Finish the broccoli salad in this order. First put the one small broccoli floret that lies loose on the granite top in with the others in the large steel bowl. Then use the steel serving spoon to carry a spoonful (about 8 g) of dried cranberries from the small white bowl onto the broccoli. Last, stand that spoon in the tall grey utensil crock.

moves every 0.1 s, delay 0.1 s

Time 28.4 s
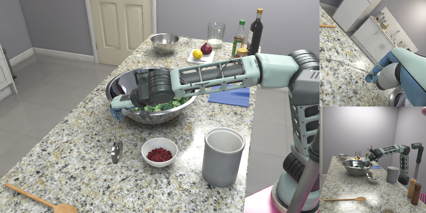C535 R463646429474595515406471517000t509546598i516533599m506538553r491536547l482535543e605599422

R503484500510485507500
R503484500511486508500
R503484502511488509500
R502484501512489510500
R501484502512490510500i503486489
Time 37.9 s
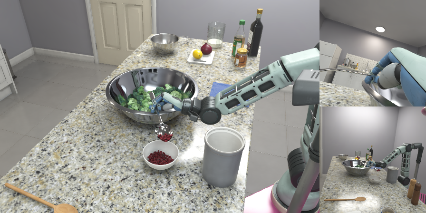C535 R490649449413548488452423543000t510547597i517529597m506538552r491536547l482535543e632593433

R500491503488500499500
R501494501
R501497500498501500500
hold
hold
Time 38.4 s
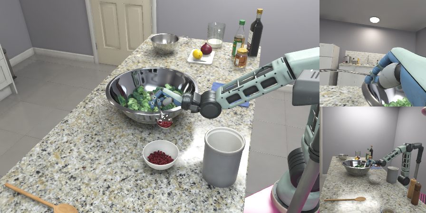C535 R491646451413546480451432556000t510547597i517529597m506538552r491536547l482535543e634593432

hold
hold
hold
R500501506499499495500
R500503515498499491500
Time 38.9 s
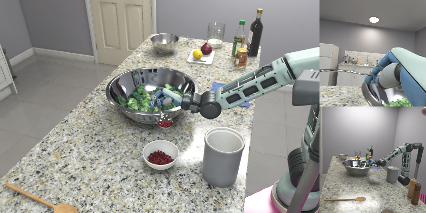C535 R490646451413546480452432556000t510547597i517529597m506538552r491536547l482535543e634593432

R498502527498500489500
R496501537499500489500
R495499545500500492500
R494497546501500496500
R493496547501500498500
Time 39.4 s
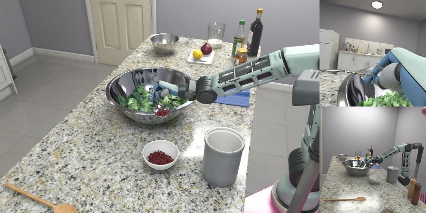C535 R489647467423560479440443556000t510547597i517529597m506538552r491536547l482535543e632593434

R493496547501500499500
R493495546502500500500
R492494546502500501500
R492495546502500501500
R493494547503500501500e478507516
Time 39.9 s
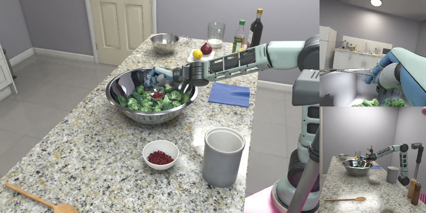C535 R485646492424561481440442555000t510547597i517529597m506538552r491536547l482535543e622595442

R493493544506500501500
R492491540510500501500
R493490534514499501500
R494490525517499501500
R495490520518499501500
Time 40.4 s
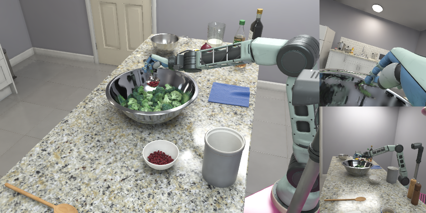C535 R481642516423563489440434544000t509547597i517529597m506538552r491536547l482535543e611599451

R495490517518499501500
R495490515518498502500
R495491512518498502500
R495492506518497502500
R495494498518495502500
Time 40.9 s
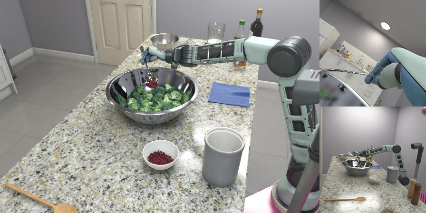C535 R478638527421561509441421518000t510547597i517529597m506538552r491536547l482535543e606601455

R495495493517494503500
R495495489517493503500
R495495487516493503500
R495495486516493503500
R497494482517494503500
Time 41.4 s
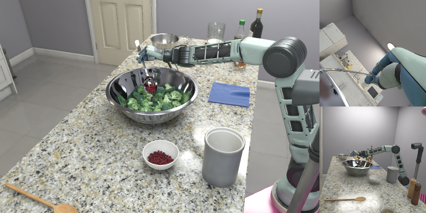C535 R474635524417553519444418485000t510547597i517529597m506538552r491536547l482535543e603602456

R501493478517494504500
R503492476517494504500
R504491475517495504500t509516490
R504491474517495504500
R504492474517495503500
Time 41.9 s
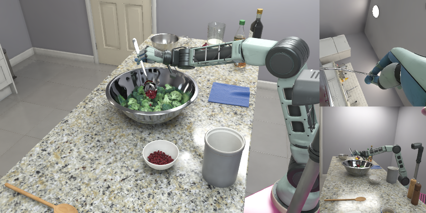C535 R474632513412540525453425453000t510547597i517529597m506538552r491536547l482535543e605601453

R504492474517495503500
R504491474517495504500
R504492475517495504500
R504491474517495504500
R504492476517495503500
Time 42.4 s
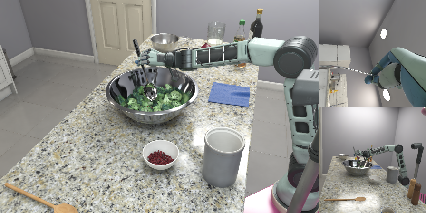C535 R475627499407525527463442428000t509547597i517529597m506538552r491536547l482535543e610599449

R504493478515496503500
R503494483512497503500
R502494486509497502500
R501497493505498501500
R501498497
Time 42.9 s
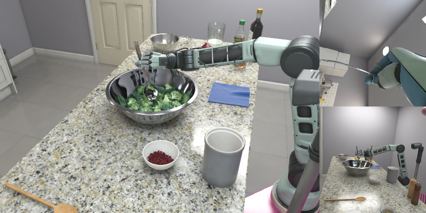C535 R477624489404513526471460413000t510547597i517529597m506538552r491536547l482535543e613598446

hold
hold
hold
hold
hold
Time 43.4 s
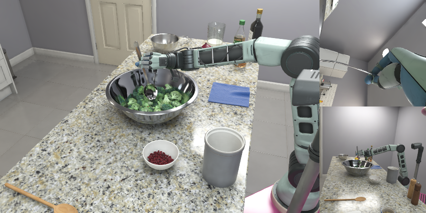C535 R477624488404512525472461412000t510547597i517529597m506538552r491536547l482535543e613598446

hold
hold
hold
hold
hold
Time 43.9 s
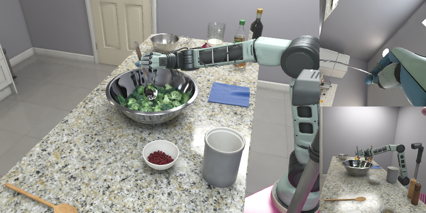C535 R477624489404512525472461412000t510547597i517529597m506538552r491536547l482535543e613598446

hold
hold
hold
hold
hold
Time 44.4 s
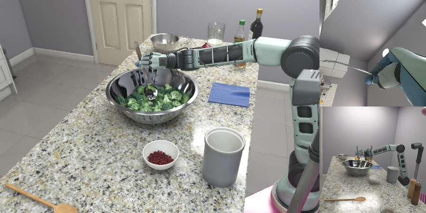C535 R477624489404512525472461412000t510547597i517529597m506538552r491536547l482535543e613598446

hold
hold
hold
hold
hold
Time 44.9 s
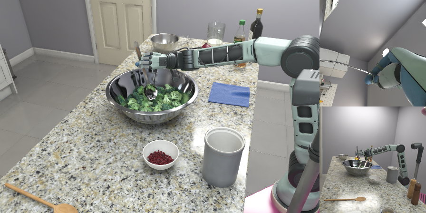C535 R477624489404512525472461412000t510547597i517529597m506538552r491536547l482535543e613598446

hold
hold
hold
hold
hold
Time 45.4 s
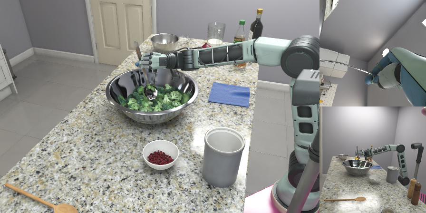C535 R477624489404512525472461412000t510547597i517529597m506538552r491536547l482535543e613598446

hold
hold
hold
hold
hold
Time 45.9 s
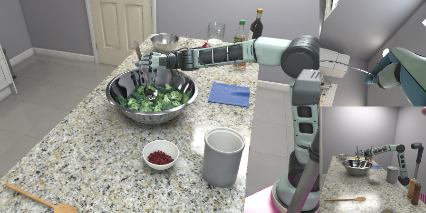C535 R477624489404512525472461412000t510547597i517529597m506538552r491536547l482535543e613598446

hold
hold
hold
hold
hold
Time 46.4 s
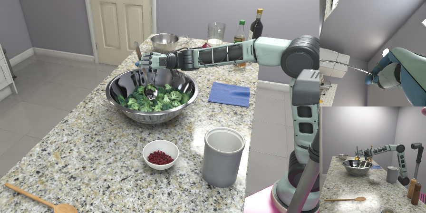C535 R477624489404512525472461412000t510547597i517529597m506538552r491536547l482535543e613598446

hold
hold
hold
hold
hold
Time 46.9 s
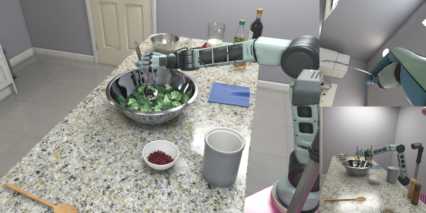C535 R477624489404512525472461412000t510547597i517529597m506538552r491536547l482535543e613598446

hold
hold
hold
hold
hold
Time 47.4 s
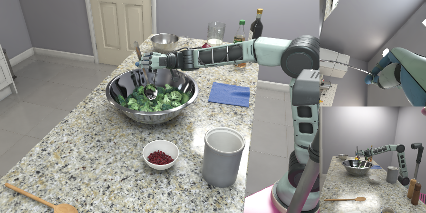C535 R477624489404512525472461412000t510547597i517529597m506538552r491536547l482535543e613598446

hold
hold
R506490491500498499500
R511480483501496499500
R516470475501494500500
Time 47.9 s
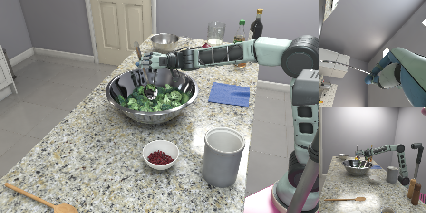C535 R477623487404513524473461412000t510547597i517529597m506538552r491536547l482535543e614597445

R520466469501492499500
R523465464502491499500
R524469463502491499500
R526475460501490499500
R528482458501489499500
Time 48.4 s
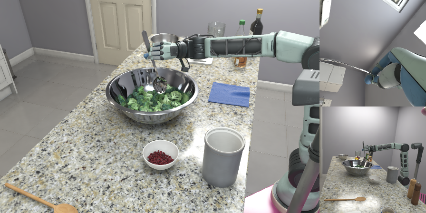C535 R488606471402514511485464408000t510547597i517529597m506538552r491536547l482535543e627594439

R529488457502488499500
R530492456502488499500
R531495456502488498500
R531496456502488498500
R530496457502489499500e526500494
